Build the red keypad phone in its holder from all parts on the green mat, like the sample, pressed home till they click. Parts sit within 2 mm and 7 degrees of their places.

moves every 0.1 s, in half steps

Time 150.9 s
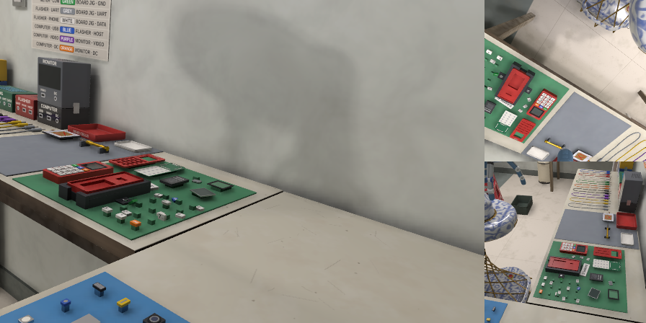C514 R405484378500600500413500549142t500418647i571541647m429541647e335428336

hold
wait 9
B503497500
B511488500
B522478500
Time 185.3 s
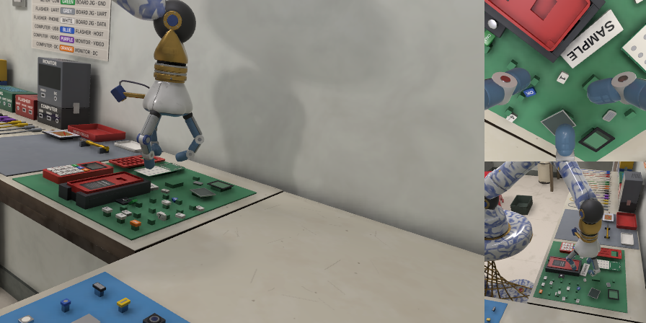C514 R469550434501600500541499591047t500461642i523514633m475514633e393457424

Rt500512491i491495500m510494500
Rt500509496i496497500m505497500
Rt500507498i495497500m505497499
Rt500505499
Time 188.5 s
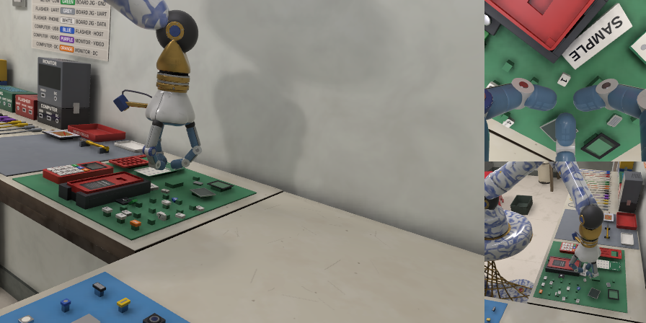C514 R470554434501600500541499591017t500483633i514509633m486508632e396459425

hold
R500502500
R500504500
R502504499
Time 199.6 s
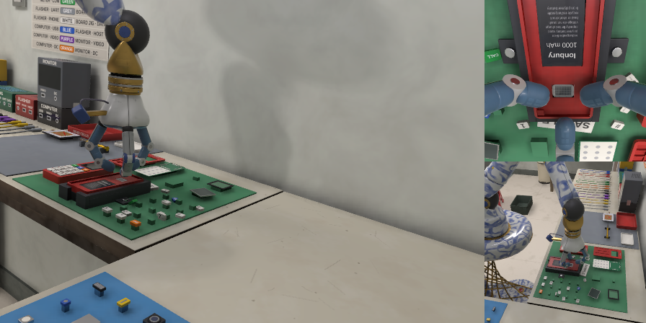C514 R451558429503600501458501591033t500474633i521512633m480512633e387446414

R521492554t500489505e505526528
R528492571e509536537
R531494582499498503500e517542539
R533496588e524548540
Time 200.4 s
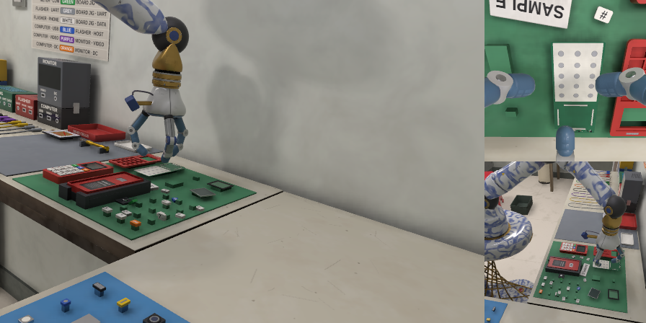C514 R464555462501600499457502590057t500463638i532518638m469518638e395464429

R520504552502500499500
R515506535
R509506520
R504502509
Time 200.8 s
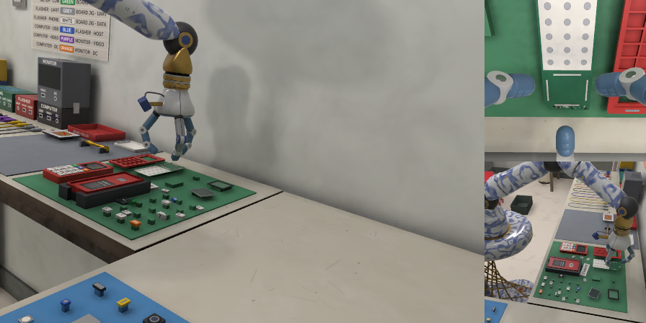C514 R467556470501600499457501590057t500463638i532518638m468518638e399470431

hold
R500498500500500500500
hold
hold
R500512500
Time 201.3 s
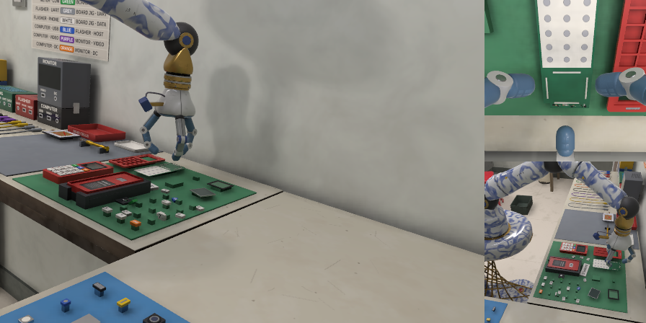C514 R467556471501600499457501590057t500463638i532518638m468518638e399470431

R500524500
R501530502
R500526500
R500518500
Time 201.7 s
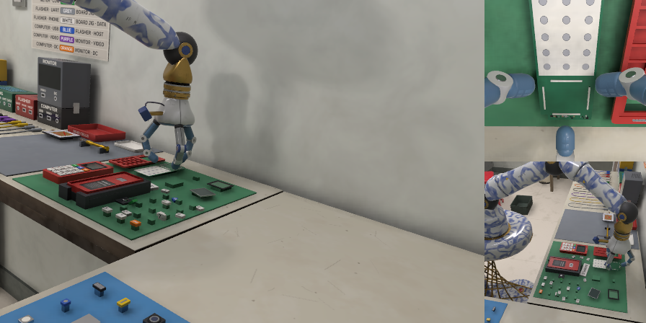C514 R467562471501600499457501590057t500463638i532518638m468518638e400473432

R500512500
hold
hold
Rt500502498i498499497
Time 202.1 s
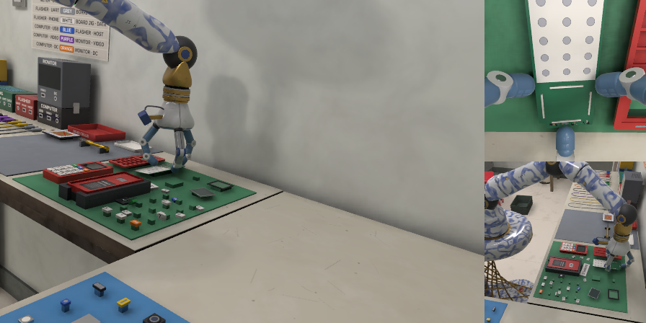C514 R467563471501600499457501590057t500463638i532518638m468518638e400473433

Rt500504497i499500500m501499500
R500502500t500504499i496498499m505497499
Rt500504499i494497499m507496497
Rt500502500i495497499m506497498
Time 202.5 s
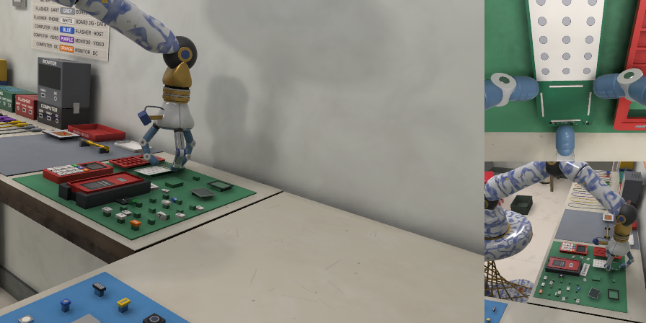C514 R467564471501600499457501590050t500467636i529517637m471517637e400473433

Ri496498499m505497498
Rt500502499i497498498m504498498
Rt500503499i496498498
Rt500504498i495498497m505497497
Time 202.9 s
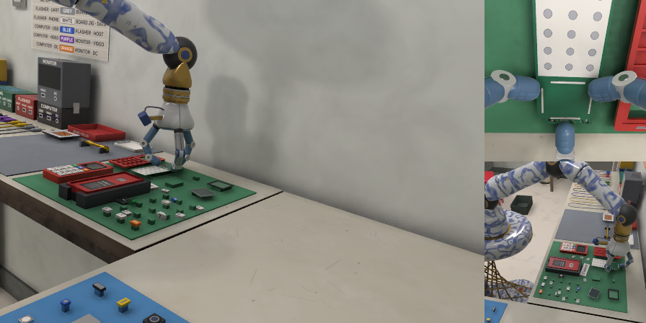C514 R467564471501600499457501590045t500468636i526515635m474515636e400473433

R500500500t500505497i495497496m506497496
Ri495497496
Rm506497496
Rt500505497m506497496
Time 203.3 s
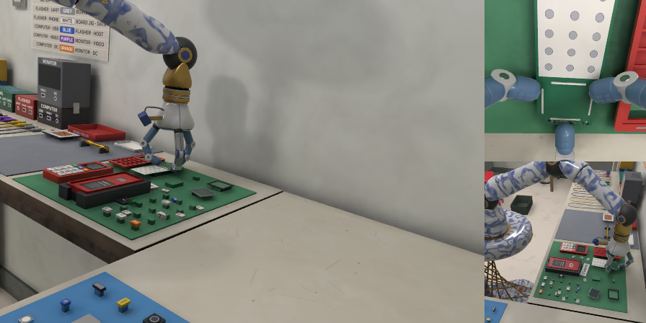C514 R467564471501600499457501590045t500469635i526515634m474515635e400473433

Rt500504496i495497496m505498495
R500496500t500503497i497498497m503498497
R500492500t500502497i498498497m502499497
R500488500t500502498i499499498m502499498
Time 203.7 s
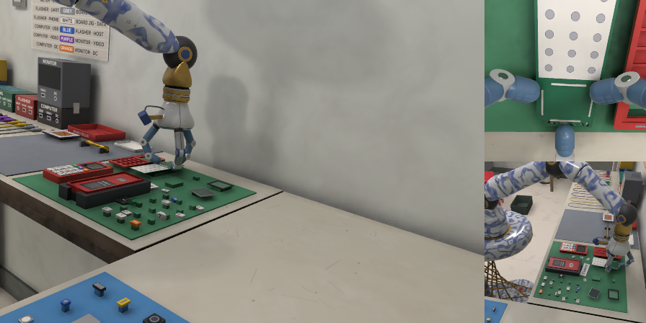C514 R467563471501600499457501590046t500468633i526516633m473515633e400473433

R500486500i499499500m501500499e494498501
Rt500501499i500499500
hold
Rt500501500
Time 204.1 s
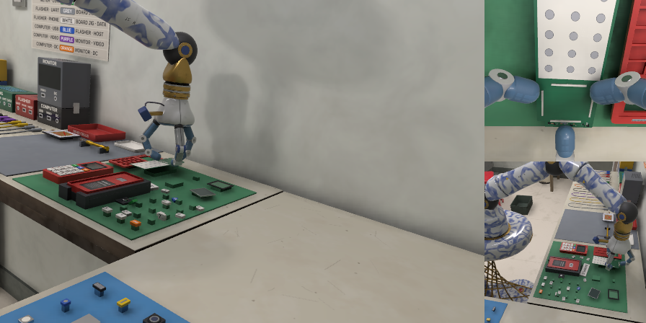C514 R467561471502600499457501590046t500468632i526516632m473515633e399473433

Rm500500499
R499498498
R497494493m500501500
R496488485i501500500
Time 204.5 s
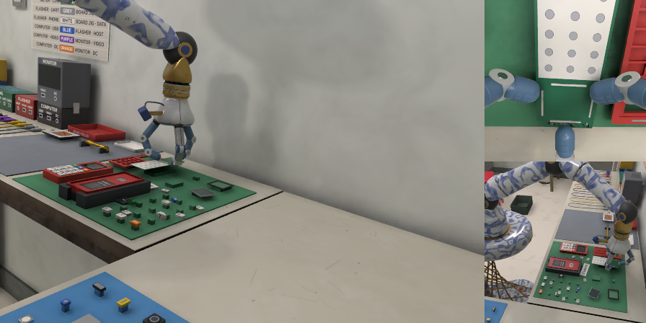C514 R467561470501600499457501590046t500468633i526516632m473515632e399472432

R489486470
R484486452503498501500
R476486434505496502500
R471486421507496501500e473438463
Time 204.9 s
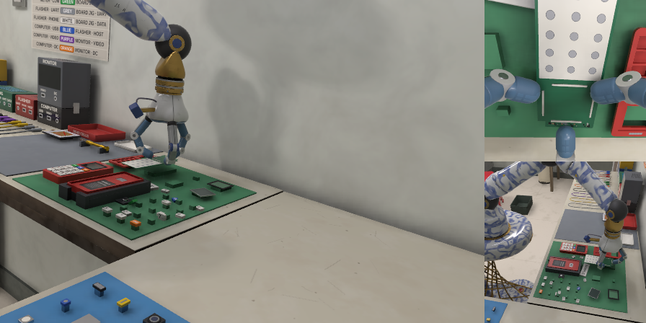C514 R463558461501600502456499590046t500469633i527516632m473516632e396463428

R466486410507496501500e475436456
R464488406505494502500e482438449
R467490408505494502500e488444446
R471494417503496503500e492454451
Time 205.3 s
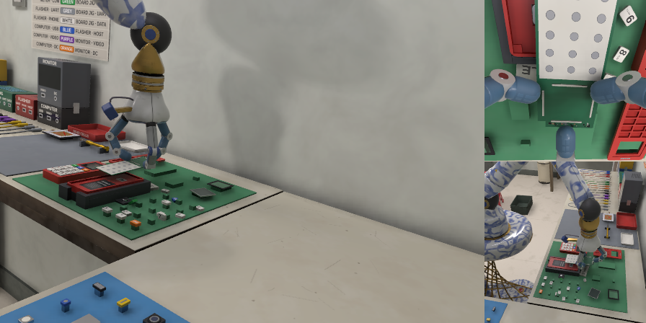C514 R456556441500600508452493588046t500469633i527516632m473516632e391449417

R475496430502496504500e494466461
R481498445e495476472
R489502463e497486484
R493504479500500500500e499494492
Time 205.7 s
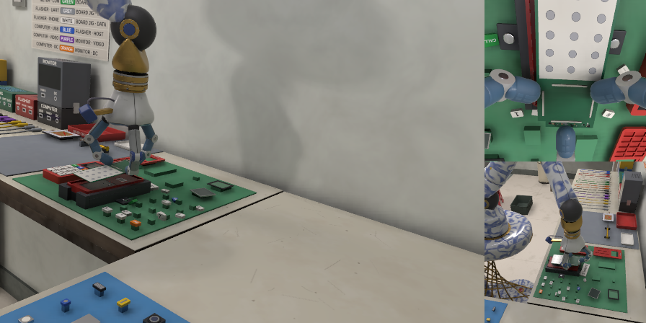C514 R452556429499600509451491587046t500469633i527516632m473516632e390443410

R498502490
hold
R500500500498500501500
hold
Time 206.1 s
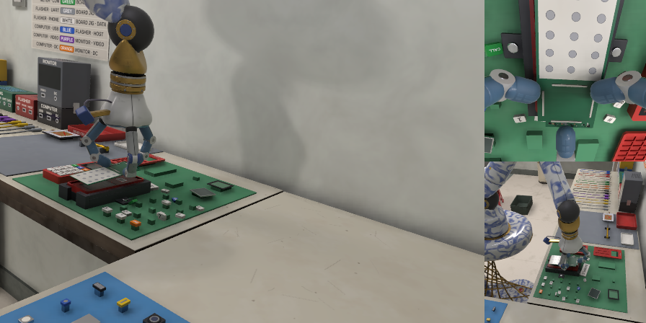C514 R451556428499600509451491587046t500469633i527516632m473516632e390443410

hold
R500506500
R502512499497500499500
R502514499
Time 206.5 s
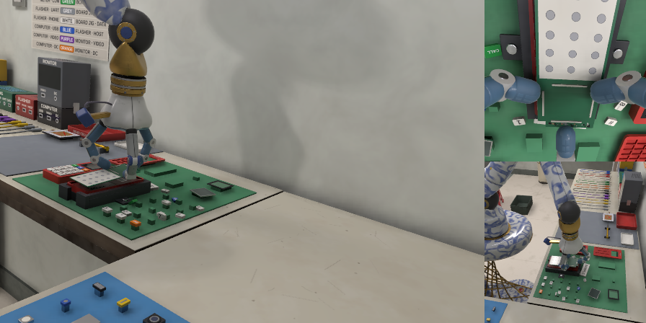C514 R452558428499600508451492587046t500469633i527516632m473516632e391444411

R500510500
R500504496
R499502494
R500500496498500496500
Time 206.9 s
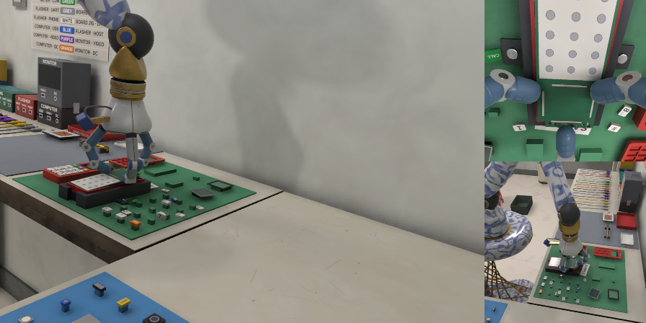C514 R452559427499600508451493587046t500469633i527516632m473516632e391444411

R499500498496500495500
R498504501495500498500
R499506503494500502500
R499500503t500499503i501501503m499500502
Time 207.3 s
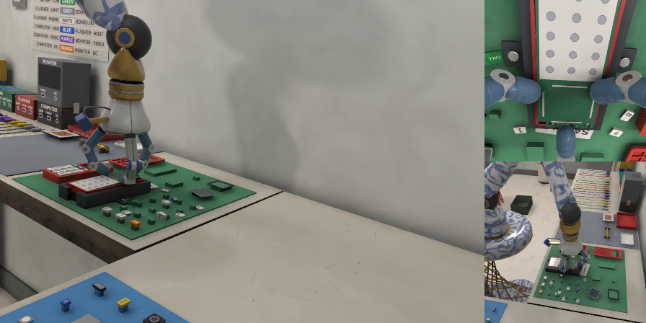C514 R452560427500600504450496587047t500469633i527516632m473516633e390445413

R500494500498500501500t500496506i504502506m496502505
R500490500t500493507i506503507m494503507
R500490500t500493505
R500490500t500494503
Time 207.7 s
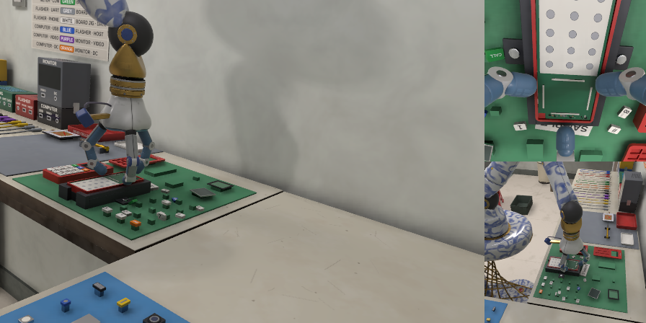C514 R451558427500600503450497587058t500464639i533518639m467519639e389445412

R500492500t500500499i497499496m503498496
R499494498t500514492i492496493m508495493
R498496494t500516493i489494494m510494494
R494502492498502501500t500510495i490494497m510494497
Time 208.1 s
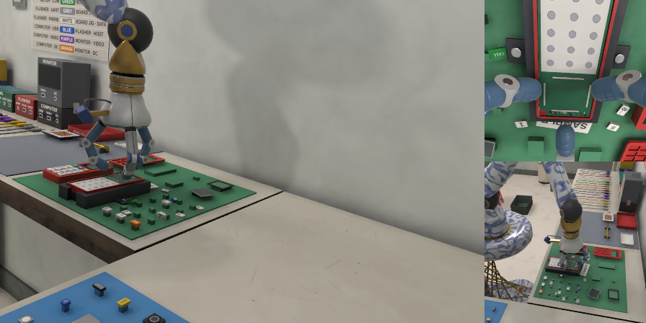C514 R451557427500600504450497587043t500473634i526515634m474515634e389444411

R492506491497504499500i494497499m506497499
R491510489497504499500t500499499i495497499m505497499
R490508487497504499500t500500499i497498500
R489506485497506499500t500502500
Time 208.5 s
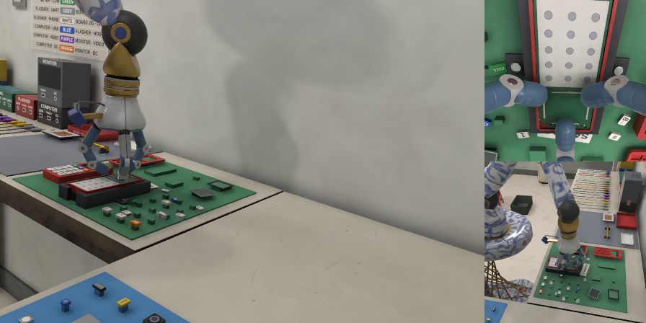C514 R449559425501600502453499588031t500475633i519511633m480511633e388444411

R488504488497506499500t500504500
R491502489497504499500t500505499i498499498m502499498
R491500489496504500500t500502500i500500499m501500500
R494498492t500501499i498499499m502499499
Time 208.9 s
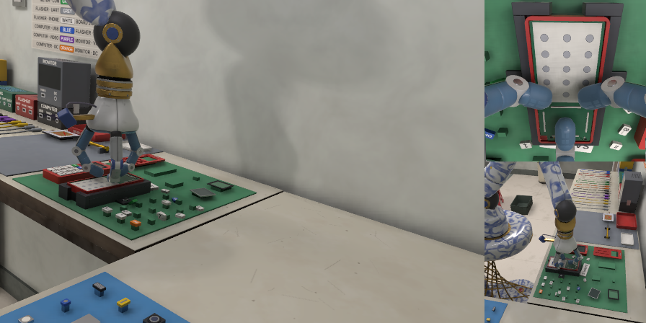C514 R447559422501600500456501590025t500479632i518510632m482510632e386443411

R496500495t500500501i501500501m500500501
hold
hold
hold
R500504500
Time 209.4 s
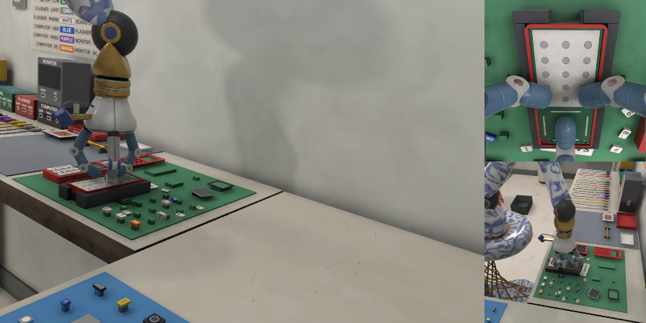C514 R447559421501600499457501590025t500479633i518510632m482511632e386443411

R500510500500502500500
R499514498
R499514498e502508510
R499516498t500499500e503508512
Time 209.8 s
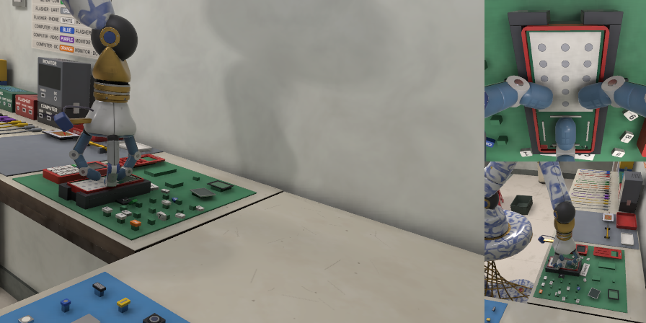C514 R447561421501600499458501591025t500480632i518510632m482511632e387444412

R500520500i500500501e505510511
R500518500500500500500
hold
Rm499500502
Rt500501501i498500500m502498500
R500514500t500503499i495498498m505497498
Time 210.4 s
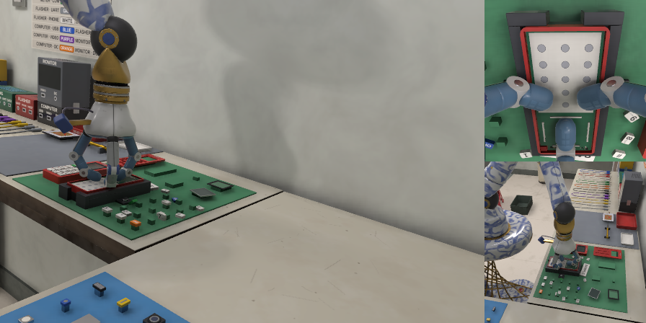C514 R447562421501600499458501591024t500480631i517509631m482511631e387444413

R500502500t500504499i494497498m506496497
R500486500500498500500
R506478499t500498501i501501501m501499500
R519480503500500500500t500491502i509505503m494503501
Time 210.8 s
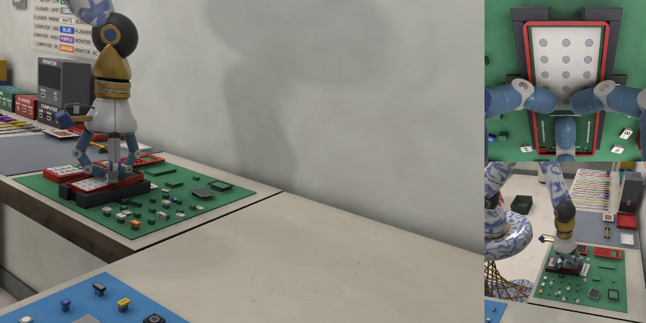C514 R447559421502600499457501590016t500484630i512507629m485509630e386443411

R539488509500506500500t500486503i514508504m489506503
R555490516500510500500m489506502
R570492520500514500500
R579494523500518500500t500498500
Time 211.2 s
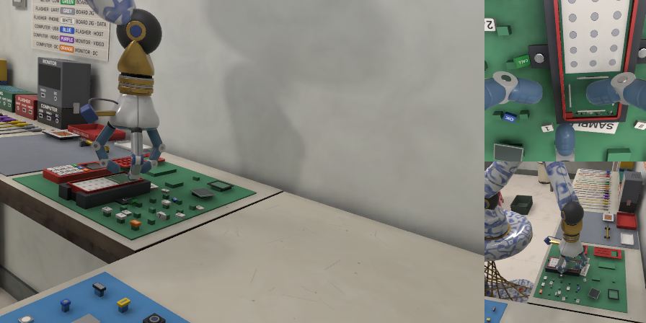C514 R458557424501600499463501593043t500470633i525514633m475515632e392448415

R585496525502520499500e549546529
R586496522502520499500e550550526
R581498522501520497500
R576500520501518497500
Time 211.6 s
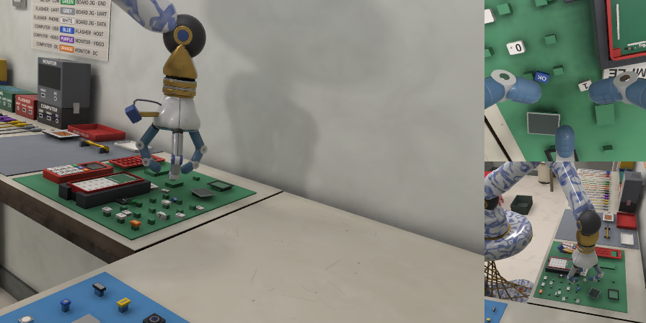C514 R476556430501600499477502597045t500470633i526515633m473515632e403458421

R562502517502514499500
R549504514502510499500
R534504509
R521504504
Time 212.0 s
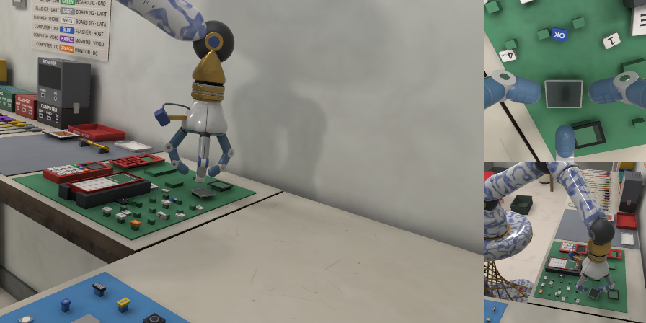C514 R487557433501600499485502599045t500470633i526515633m473515632e411466422

R510502502
hold
hold
hold
R500508500
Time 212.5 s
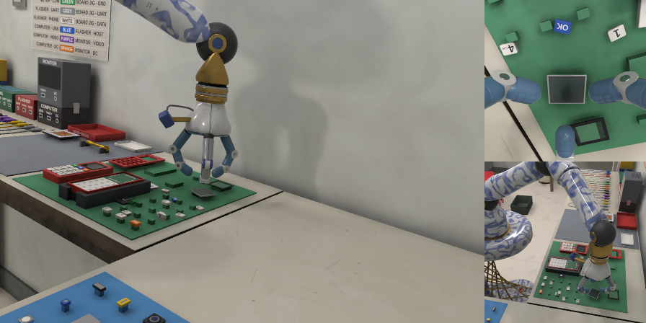C514 R488557433501600499485501599045t500470633i526515633m473515632e412467421

R500516500
R501524502
R501528502499500498500
R500524500
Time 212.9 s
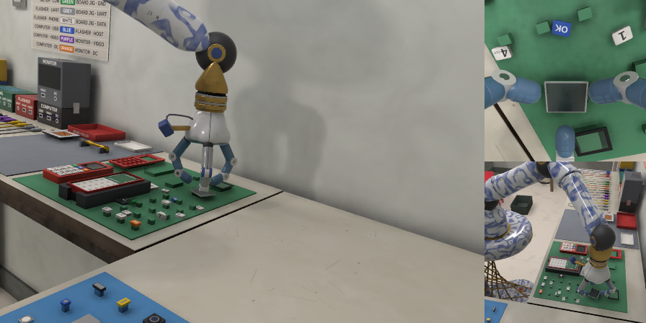C514 R489562433502600499485501599045t500470633i526515633m473515632e413469422

R500518500
R500512500
R500508500
hold
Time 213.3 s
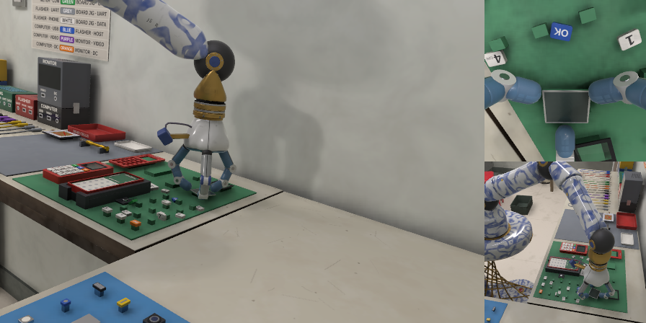C514 R489565433502600499485502599045t500470633i526515633m473515632e413470423

hold
Rt500501500i497499500m502499500
Rt500503500i496498500m504498500
Ri499500500
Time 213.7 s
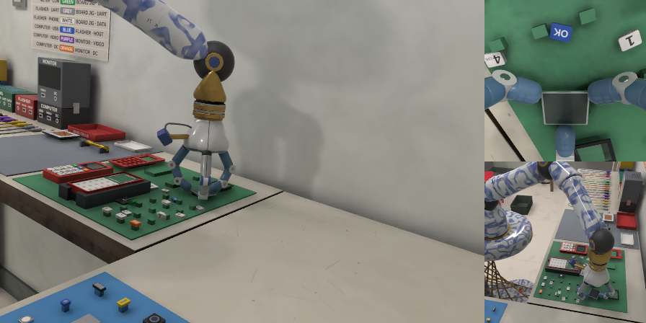C514 R489565433502600499485502599042t500471633i524514633m475514632e413470423

Rt500501500i499500500m501500500
Rt500503499i497498498m502499499
Rt500504498i495496497m504497498
hold
Rt500505498
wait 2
R496496500t500504498i496497499
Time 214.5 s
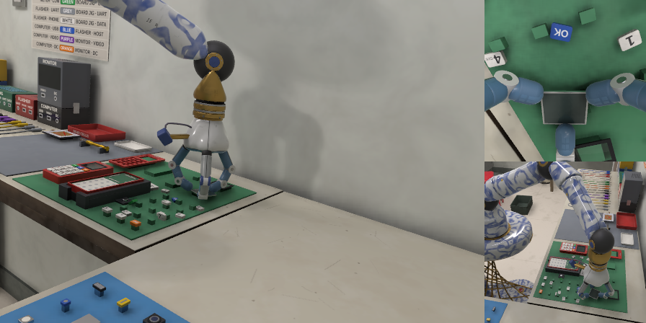C514 R489565433502600499485502599040t500471633i523514632m476514632e413470423

R488490498i497498499m503498498
R472484497500496500500e476480504
R458480494500492500500
R441480490500488500500t500503499
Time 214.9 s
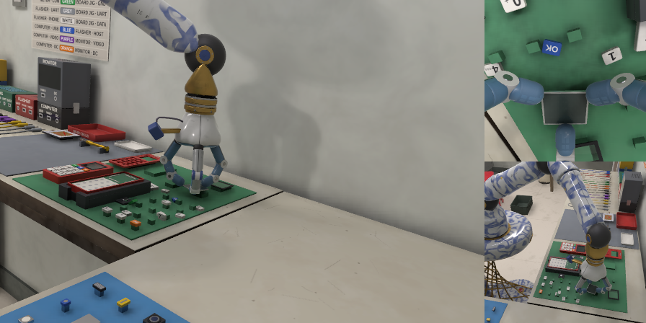C514 R483562433502600499482501598040t500472633i523514633m475514632e409465423

R429478487498482501500
R420478486499478503500
R416480488499478503500t500504498i496497498m504497498
R418484487498480501500e442454481
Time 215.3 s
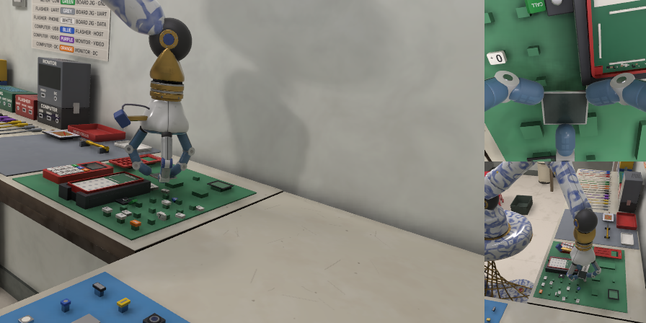C514 R467558430502600500468501595040t500472633i523514633m475514632e397453419

R425488487498482501500i495497498e446462482
R439496489499486503500e460470482
R453502492499490503500m505497498
R470504496i496497498m504497498
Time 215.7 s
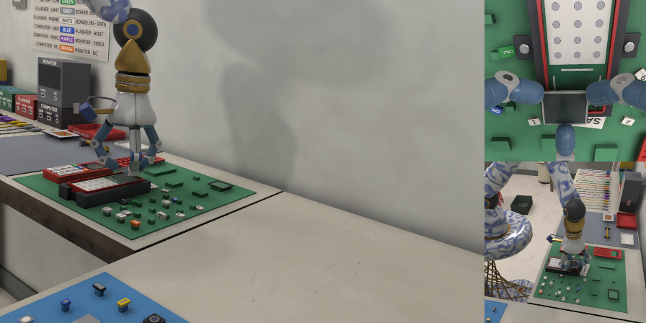C514 R453557427502600500458501591040t500472633i523514633m475514632e388446415

R481506497498498501500t500503498i497498498m503498498
hold
Rt500503499m503498499
hold
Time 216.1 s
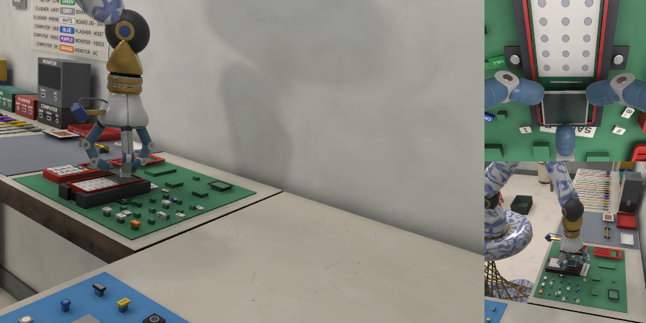C514 R451558427502600499457502590040t500472632i523514633m475514632e386446414

hold
R498506501502498504500t500504498i495497498m505497498
R498512501503498507500
R500512500
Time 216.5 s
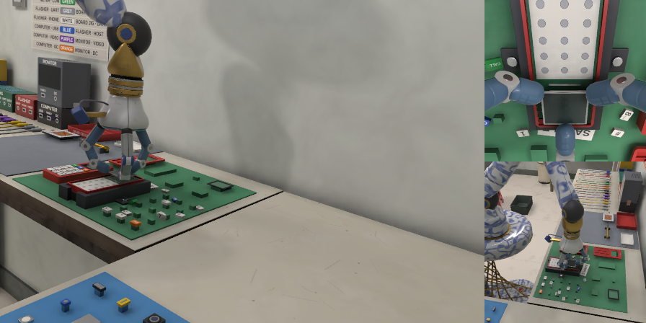C514 R450559427499600500456500590040t500472633i523514633m475514632e388446415

R502510499
R500506500
R500504500i496497498m504497498
Rt500501499i499499499m501499499
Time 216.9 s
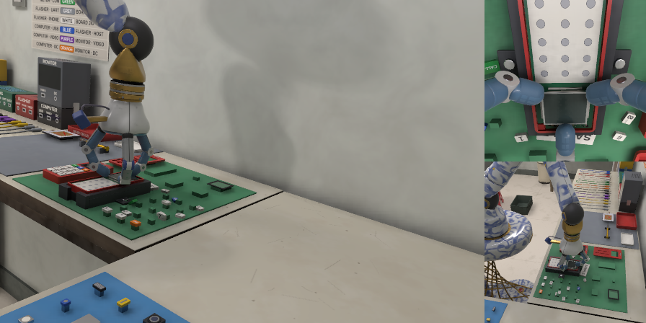C514 R450560427498600500456499590040t500472632i523514633m475515633e389447415

Rt500499500i501500500m499500500
Rt500498500i501501500m499501500
Rt500497500i502501500m498501500
Rt500496501i503502500m497502501
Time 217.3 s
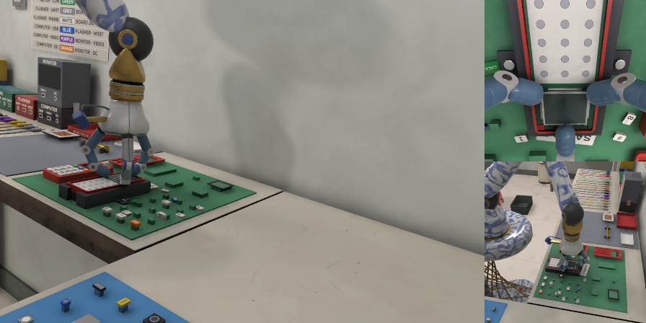C514 R450561427498600500456499590042t500471632i524515633m474515632e389447415

Rt500496501i503502500m498501500
R500500500i503502500
Rt500497501i501501500m498501500
hold
R500500500
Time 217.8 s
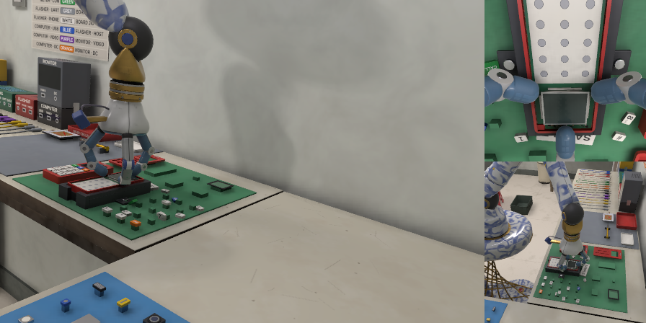C514 R450560427499600500456499590048t500468632i527517633m472516632e389447415

R500496500t500498501
R500492500t500502501i498498500m502498501
R500492500t500509500i496497500m508495500
R501494502t500511499i496497500m509495500
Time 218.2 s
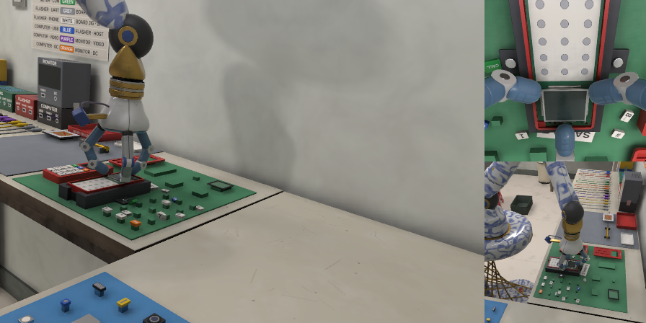C514 R450559427498600500457499590041t500472633i525515633m476514633e389446415

R501498502499500498500i496497500m505497500
Ri496497500m503498500
R500500500499500498500t500500499i499499499m501499499
R503500501498500496500t500501499i497498498m504498498
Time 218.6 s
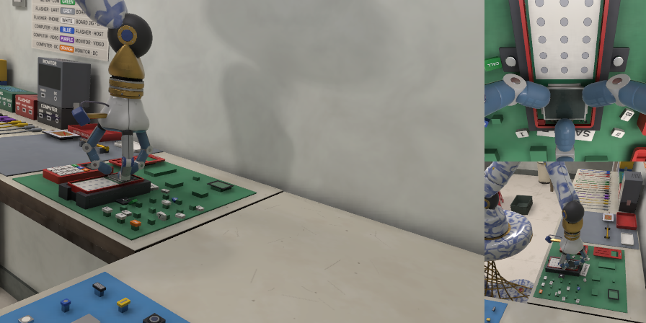C514 R451559427500600500456500590031t500477632i521512632m480511632e388446415

Rt500498501i499500500m501500500
Rt500501500i497498499m503499499
Rt500501501i499500501m499500501
R500500500t500501500i499499500m502499500
Rt500503498i496498498m504498498
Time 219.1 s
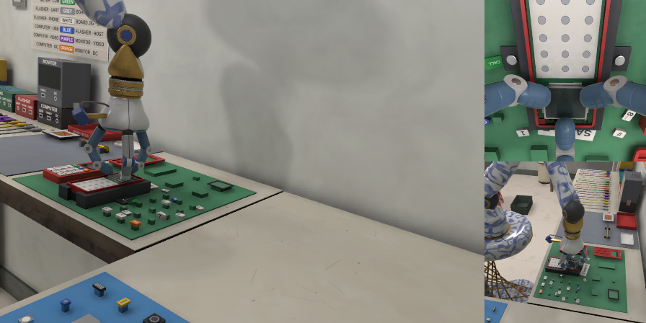C514 R451559427501600499456501590027t500478632i519511632m482510632e388446415

Rt500500501i500500501m499501500
Rt500500501m498501501
R500502500t500499501
R500506500502502499500
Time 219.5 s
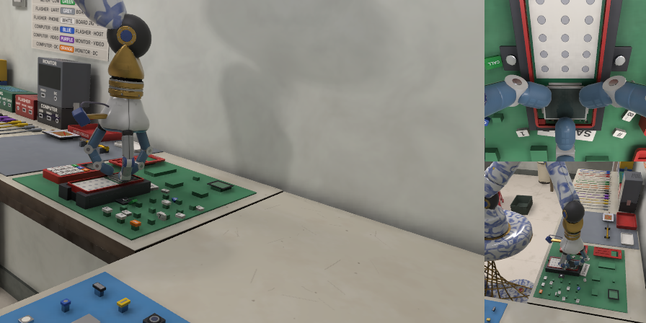C514 R451560427501600499457501590027t500478633i519511633m482511632e388446415

R500510500
R500514500
R500516500
R500518500
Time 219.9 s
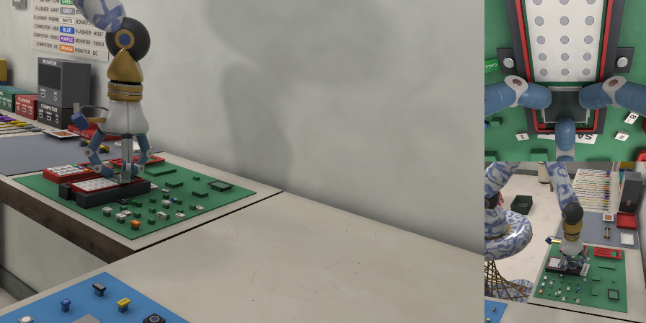C514 R451561427501600500457500590026t500479631i518511631m482510631e388447415

R500518500t500499501
Rt500499502m498501502
Ri502501503m498501503
Rt500498503
R500512500m497501504
R498500501t500498504i503501504
R499488503t500494504i506503504m493503504
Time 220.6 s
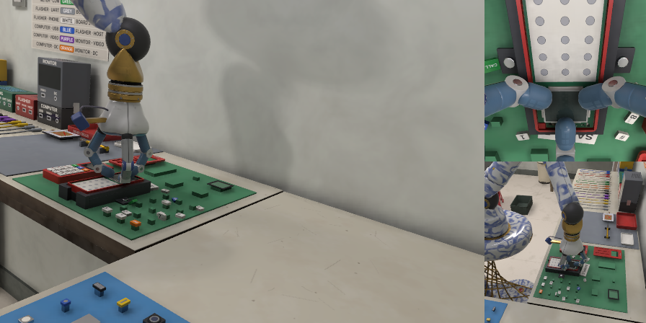C514 R451561427501600500457501590026t500479632i518511632m482510632e388447415

R499480507t500486504i512507503m487507503e486498502
R501476517t500485504i514508505m486509505e485498504
R501478537t500487506i512507507m488507507
R501484554t500493505m494504506
